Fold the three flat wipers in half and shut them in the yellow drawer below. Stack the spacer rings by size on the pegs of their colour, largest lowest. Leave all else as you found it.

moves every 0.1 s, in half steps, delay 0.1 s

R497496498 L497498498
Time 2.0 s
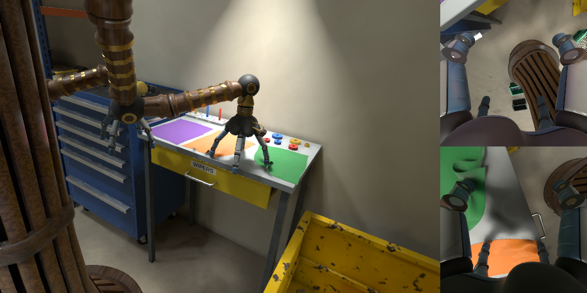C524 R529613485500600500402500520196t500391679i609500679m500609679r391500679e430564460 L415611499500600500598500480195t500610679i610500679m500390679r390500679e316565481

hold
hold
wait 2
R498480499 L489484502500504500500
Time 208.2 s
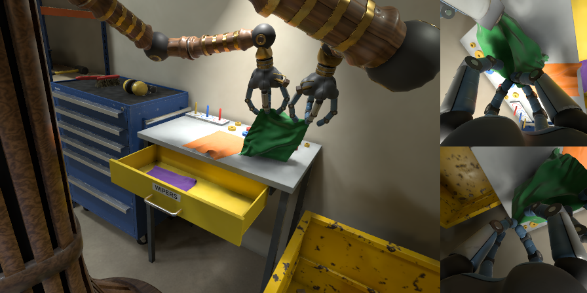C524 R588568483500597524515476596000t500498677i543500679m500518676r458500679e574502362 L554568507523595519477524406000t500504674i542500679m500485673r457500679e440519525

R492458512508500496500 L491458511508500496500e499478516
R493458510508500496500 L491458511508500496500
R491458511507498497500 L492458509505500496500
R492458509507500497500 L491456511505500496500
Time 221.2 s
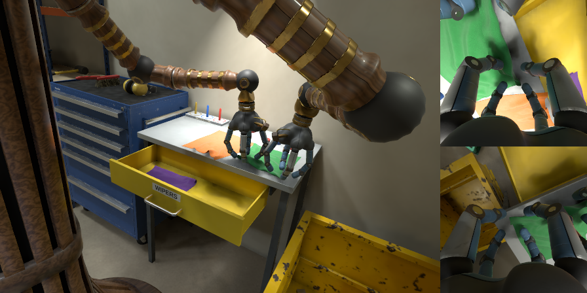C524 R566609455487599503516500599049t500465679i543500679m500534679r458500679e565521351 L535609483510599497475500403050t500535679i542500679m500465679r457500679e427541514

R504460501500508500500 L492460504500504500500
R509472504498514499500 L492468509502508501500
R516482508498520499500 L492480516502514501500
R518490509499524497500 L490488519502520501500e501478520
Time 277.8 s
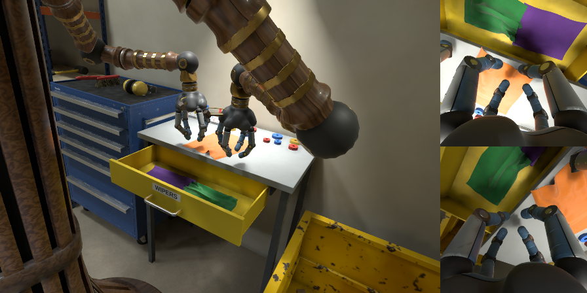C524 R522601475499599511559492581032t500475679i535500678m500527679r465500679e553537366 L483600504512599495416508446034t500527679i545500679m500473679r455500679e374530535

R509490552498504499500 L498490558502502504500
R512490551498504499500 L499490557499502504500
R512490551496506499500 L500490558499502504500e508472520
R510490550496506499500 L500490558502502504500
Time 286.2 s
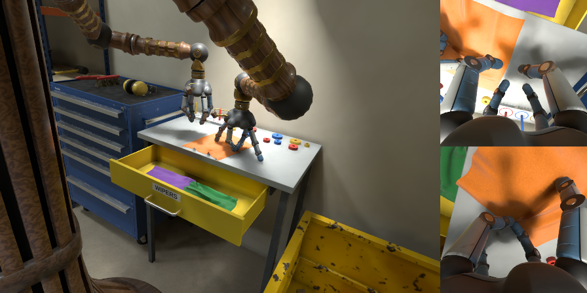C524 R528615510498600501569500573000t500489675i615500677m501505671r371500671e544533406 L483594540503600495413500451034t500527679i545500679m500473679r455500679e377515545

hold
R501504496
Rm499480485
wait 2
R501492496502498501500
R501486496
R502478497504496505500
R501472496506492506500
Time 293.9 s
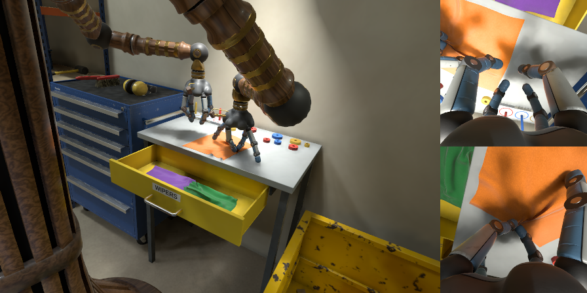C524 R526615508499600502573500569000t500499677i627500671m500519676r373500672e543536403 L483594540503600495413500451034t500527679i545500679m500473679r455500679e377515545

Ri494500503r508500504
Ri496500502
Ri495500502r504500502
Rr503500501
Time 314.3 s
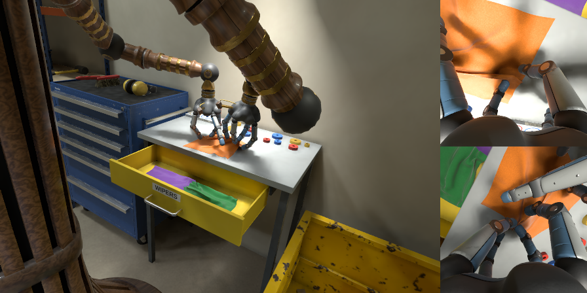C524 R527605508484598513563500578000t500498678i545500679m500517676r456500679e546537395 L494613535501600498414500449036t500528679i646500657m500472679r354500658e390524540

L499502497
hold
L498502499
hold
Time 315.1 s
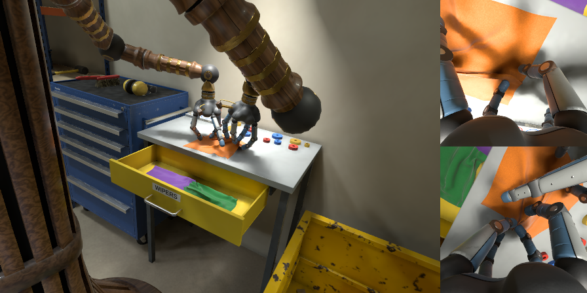C524 R527605508484598513563500578000t500498678i545500679m500517676r456500679e546537395 L494614536501600498414500449036t500528679i646500657m500472679r354500658e391525539

L499502497
Lt500501500
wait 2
L499500497t500501500
hold
Lt500499500m500501500
Lt500495500m500505500
L499502497
Lt500495500m500506500
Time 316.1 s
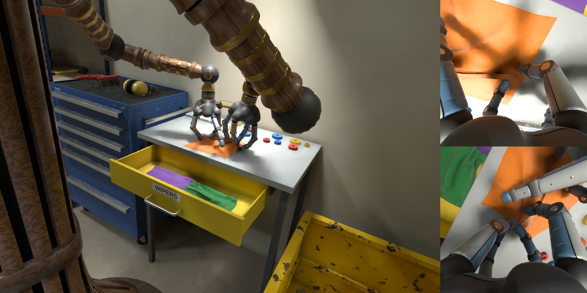C524 R527605508484598513563500578000t500498678i545500679m500517676r456500679e546537395 L494614536501600498414500449035t500527679i646500657m500473679r354500658e391525539

L498502496t500495500m500501499
Lt500495500
Lt500495500
Lt500495500
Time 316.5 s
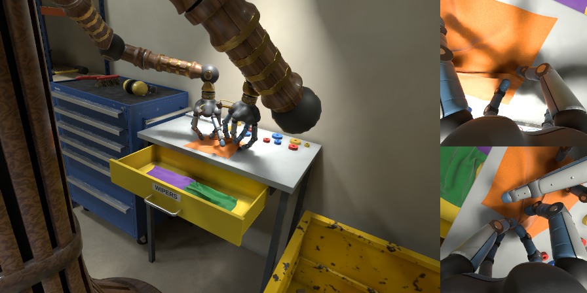C524 R527605508484598513563500578000t500498678i545500679m500517676r456500679e546537395 L494614536501600499414500449026t500521679i646500657m500474679r354500658e391525539

L500500500t500498499m500502499
Lt500489493i496500504m500516492r503500502
L501502498t500481488i493500505m500529484r507500506
L499500497t500479486i492500506m500531480r508500506
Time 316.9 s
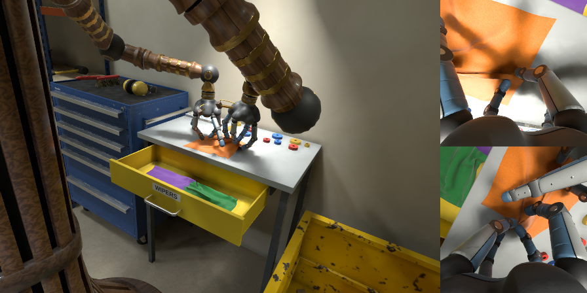C524 R527605508484598513563500578000t500498678i545500679m500517676r456500679e546537395 L494614536501600498414500449016t500515677i645500658m500479677r355500659e391525539

Lt500487492i492500506m500519487r508500506
L497500498i492500506r508500506
L499502497i492500505r508500505
L499504497t500488492i492500505m500517489r508500505
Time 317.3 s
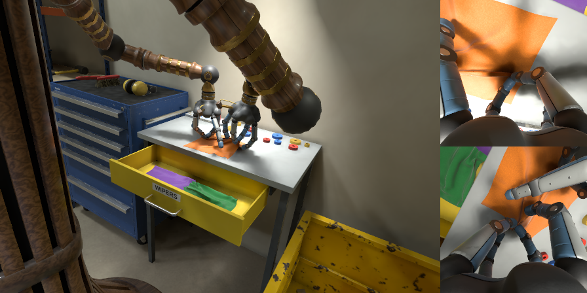C524 R527605508484598513563500578000t500498678i545500679m500517676r456500679e546537395 L494615536501600498414500449000t500506673i635500666m500492670r365500666e391525539

Lt500487491i492500505m500518488r508500505
L499502497t500486491i492500504m501519488r508500505
L499502497t500485491i492500504r509500505
Li493500504r508500504
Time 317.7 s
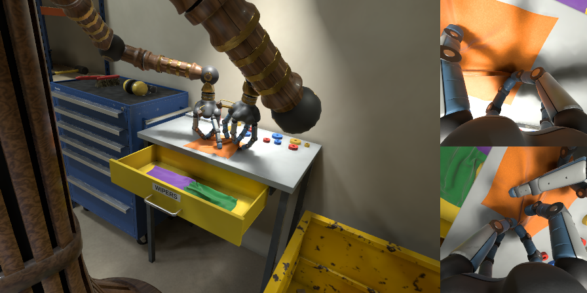C524 R527605508484598513563500578000t500498678i545500679m500517676r456500679e546537395 L494616536501600498414500449000t500506673i625500672m499492671r375500672e391526539

Lt500485490m501520486
Li495500503r505500502
L499502497m501521485
hold
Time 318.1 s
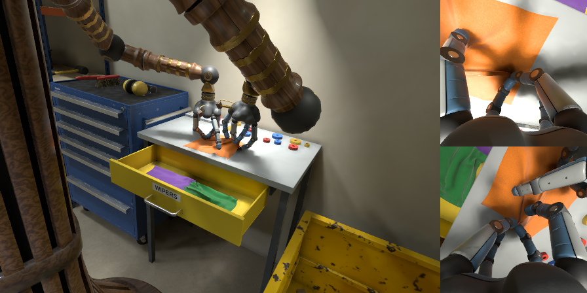C524 R527605508484598513563500578000t500498678i545500679m500517676r456500679e546537395 L494615536501600499414500449000t500505674i617500676m499492672r382500676e391525539

hold
hold
L498500496
hold
L499502497t500485489
hold
hold
hold
L499500497
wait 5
L499498497
L499494497
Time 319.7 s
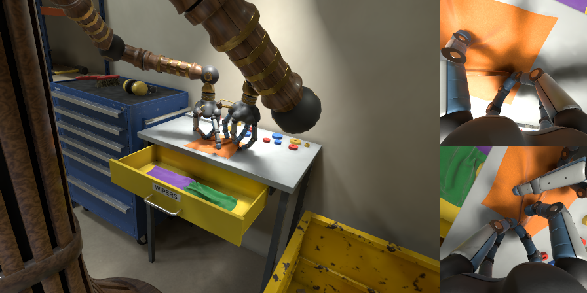C524 R527605508484598513563500578000t500498678i545500679m500517676r456500679e546537395 L494615536501600499414500449000t500505674i616500677m499492672r383500676e391525539

R501496498 L499488497
L498484499
R499494497 L498482499498498499500
R499494497 L499480497
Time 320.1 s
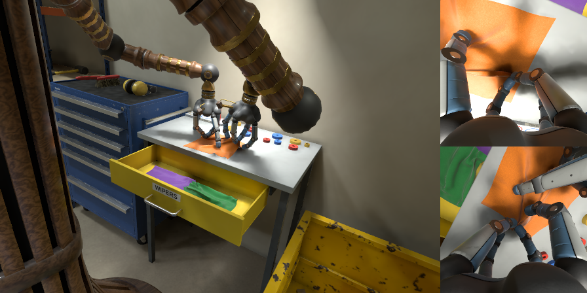C524 R527605509484598513563500578000t500498678i545500679m500517676r456500679e546537395 L494613536501600498414500449000t500505674i616500677m500492672r384500677e390525539

L499484497t500504505i530500480m500493507r470500481
hold
Lt500501504m500495506
L499498497t500497501m500501502r492500493
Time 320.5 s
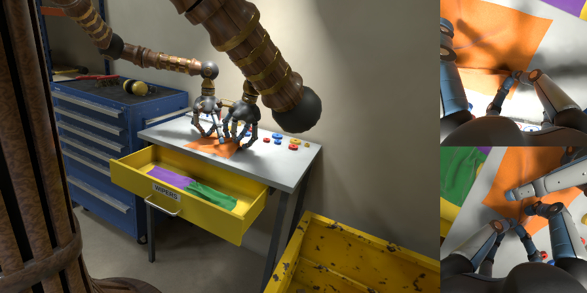C524 R527605509484598513563500578000t500498678i545500679m500517676r456500679e546537395 L494611536501600498414500448002t500508679i641500661m500487678r358500661e390524540

L498496499t500497500i503500498m500504500
L489492505500498500500m500506500
L479488510500496500500t500496501m500506500
L469482518502494501500m500507500
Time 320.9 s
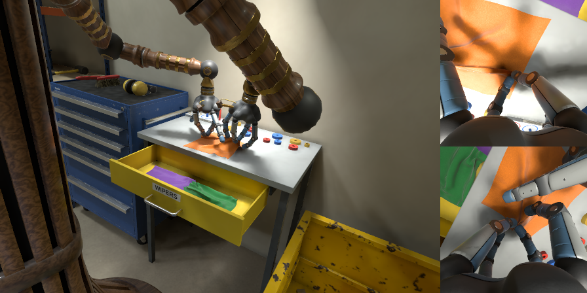C524 R527605509484598513563500578000t500498678i545500679m500517676r456500679e546537395 L492610537501600498415500447000t500506680i647500657m500489680r354500657e389524540

L461476522502492501500t500495499m500509500
L461476527500490500500t500499498m500505497
L467478529500488500500t500500497e474488507
L481486533502482501500
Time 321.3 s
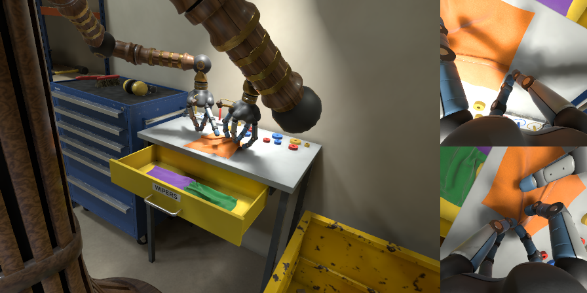C524 R527605509484598513563500578000t500498678i545500679m500517676r456500679e546537395 L485605542501600498419500442000t500507682i646500657m500492682r354500657e381523540

L496490536502474501500
L505494537500470500500t500497498m500505498
L509494537500470500500t500496498i498500502m500506497r502500502
L517500528500472500500i496500503r503500503
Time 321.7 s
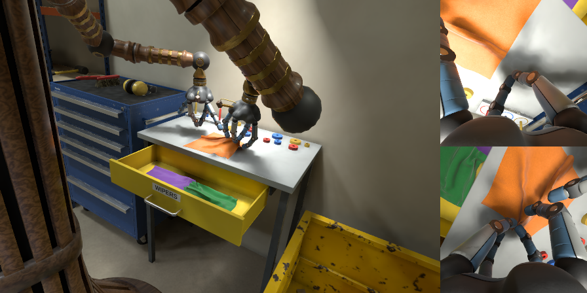C524 R527605509484598513563500578000t500498678i545500679m500517676r456500679e546536395 L483604550501600499430500429000t500508680i646500657m500491680r354500657e379523541

L528504519500474500500t500497498i497500502m500505497r503500503
L539510509502478501500m500504498
L548514503503480499500i500500501e556502498
L552516498503480499500i499500501m500505497r502500501e558502495
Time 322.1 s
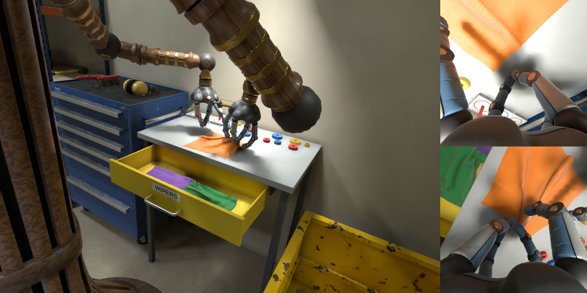C524 R527605509484598513563500578000t500498678i545500679m500517676r456500679e546536395 L491606555501600498447499415000t500508680i643500660m500492680r357500660e386524540

L548516496501482498500t500497498i497500502r502500501e556504491
L544522488501488498500i497500502r502500502
L538524482503494499500i497500502r502500502
L529522481503496499500t500496498i497500503m500506497r505500504
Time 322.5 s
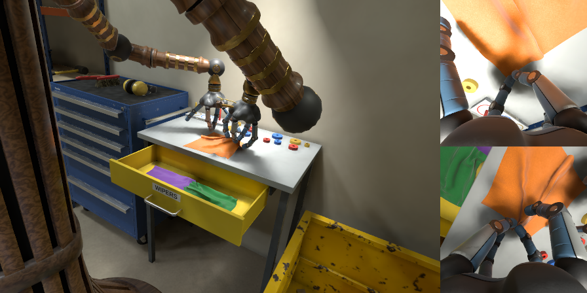C524 R527605509484598513563500578000t500498678i545500679m500517676r456500679e546536395 L501610554501600499457499410000t500508679i640500662m500492680r359500662e397525538

L522514485i496500503r503500502
L510506492i495500504r504500503
L502500497501500498500t500497498i495500503m500505497r504500503
Li497500502
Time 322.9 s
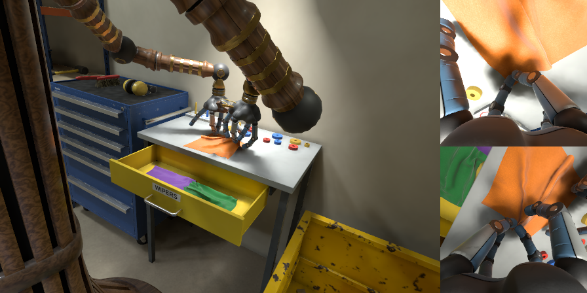C524 R527605509484598513563500578000t500498678i545500679m500517676r456500679e546536395 L505613552501600500459500409000t500508679i635500666m500492680r364500665e402526536

Li499500501r502500501
hold
Lt500497498i499500501r501500501
Li498500501r501500501
L499500497
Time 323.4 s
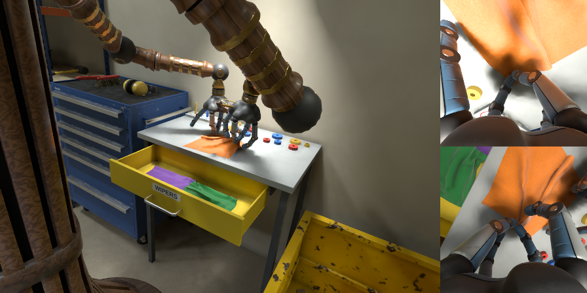C524 R527605509484598513563500578000t500498678i545500679m500517676r456500679e546536395 L505613552501600500459500409000t500508679i633500668m500492679r367500668e402527536

Lt500497498
L499500497m500504497
L499502497
Lr501500500
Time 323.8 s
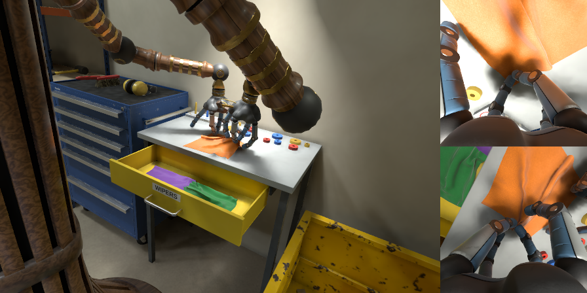C524 R527605509484598513563500578000t500498678i545500679m500517676r456500679e546536395 L505614552501600500459500409000t500508679i632500668m500492679r368500668e402527536

L499500497t500496499m500505498
L499500497t500482494m500519489
L499502497t500473487i497500502m500531478r502500502
L498504499t500470483i493500504m501537472r507500504
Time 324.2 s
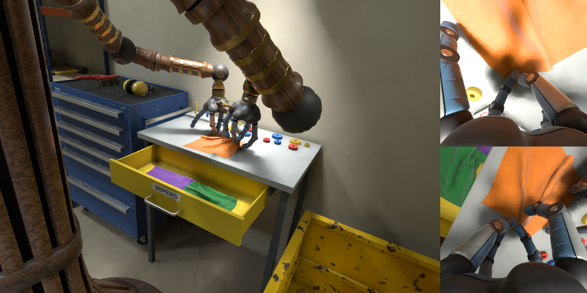C524 R527605509484598513563500578000t500498678i545500679m500517676r456500679e546536395 L505614552501600500459500409000t500505680i632500668m499491680r369500669e402527536

L501504503t500471482i492500505m501538471r508500505
L503502507t500471481i492500505r507500504
L507502512i492500504m501539471r508500504
L509502515t500471481i493500504
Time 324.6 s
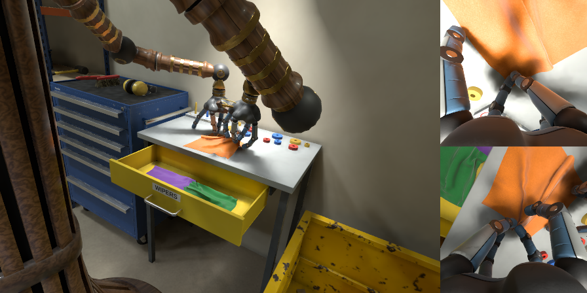C524 R527605508484598513563500578000t500498678i545500679m500517676r456500679e546536395 L506614552501600499458500409000t500504681i623500674m499491680r377500674e403527536

L510502518t500470481i495500502r505500502
L510502518m501539470r503500501
L510502518i498500501
L511500519r502500501
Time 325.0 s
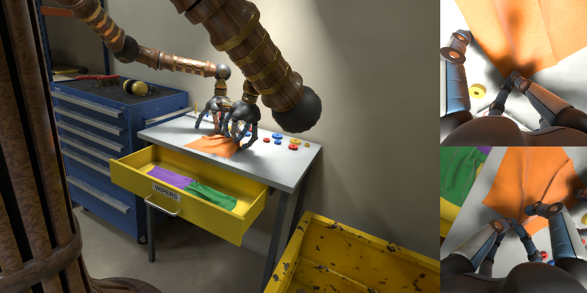C524 R527605508484598513563500578000t500498678i545500679m500517676r456500679e546536395 L508614556501600499458500409000t500504681i616500677m499492680r383500676e406526536

L510502518
L509502515
L505502511
hold
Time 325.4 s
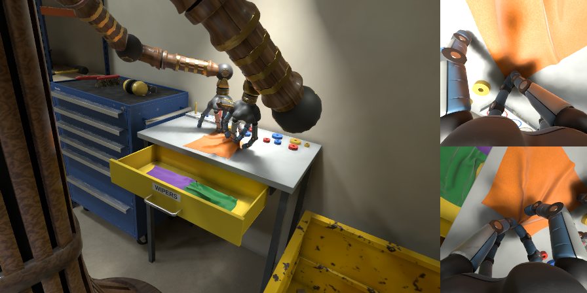C524 R527605509484598513563500578000t500498678i545500679m500517676r456500679e546536395 L510614560501600499458500409000t500504681i616500677m499491680r385500677e409524536

hold
hold
L497492498
L495484497
L496478495
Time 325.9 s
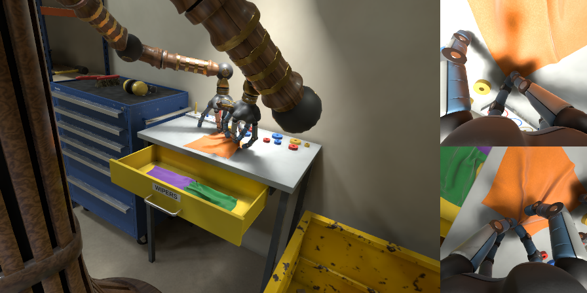C524 R527605509484598513563500578000t500498678i545500679m500517676r456500679e546536395 L510613560501600500458500409000t500503681i616500677m499491681r385500677e409524536

L497478493
L496486495
Lt500498499i501500499m501503498r498500499
Lt500502498i514500493r486500493
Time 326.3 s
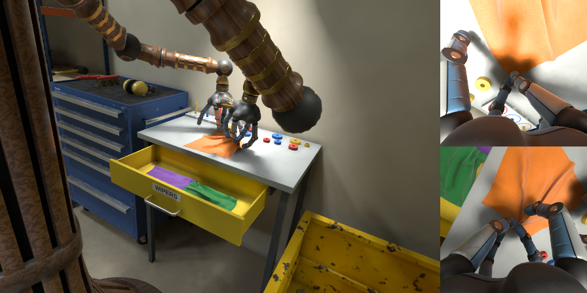C524 R527605509484598513563500578000t500498678i545500679m500517676r456500679e546536395 L510610559502600500459500409000t500504681i616500677m499491681r385500677e407523537

Lt500502498i520500488r479500488
Li521500487r479500487
L498496496t500501499i513500490m501501499r486500491
L494494491t500513502i509500493m501490500r491500493
